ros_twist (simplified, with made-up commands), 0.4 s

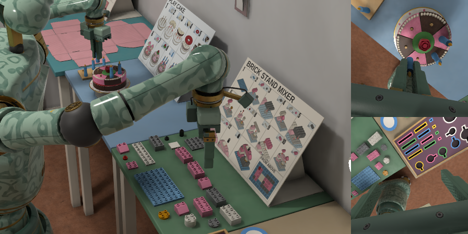R 604 -356 339, 0 0 -100, 0 -100 0, 110. L 302 531 165, 0 0 -100, 76 -65 0, 10. Base. Camera 461 -1454 1081, 6 86 -51, 100 -6 1

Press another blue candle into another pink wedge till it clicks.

right_twist: {linear: {x: 0.000, y: 0.000, z: 0.000}, angular: {x: 0.00, y: 0.00, z: 0.00}}
right_gripper: {position: 0.110}
left_twist: {linear: {x: 0.019, y: -0.046, z: -0.055}, angular: {x: 0.00, y: 0.00, z: 0.00}}
left_gripper: {position: 0.000}
cmd_vel: {linear: {x: 0.000, y: 0.000}, angular: {z: 0.000}}
